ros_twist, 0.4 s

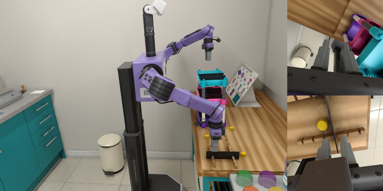R 388 -358 900, 0 0 -100, -1 -100 0, 24. L 440 360 1218, 0 -1 -100, 24 -97 1, 25. Base. Camera 232 -1342 1550, -17 93 -33, 98 15 -9

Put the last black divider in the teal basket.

right_twist: {linear: {x: 0.000, y: 0.000, z: -0.055}, angular: {x: 0.00, y: 0.00, z: 0.00}}
right_gripper: {position: 0.024}
left_twist: {linear: {x: 0.000, y: 0.000, z: 0.000}, angular: {x: 0.00, y: 0.00, z: 0.00}}
left_gripper: {position: 0.025}
cmd_vel: {linear: {x: 0.000, y: 0.000}, angular: {z: 0.000}}
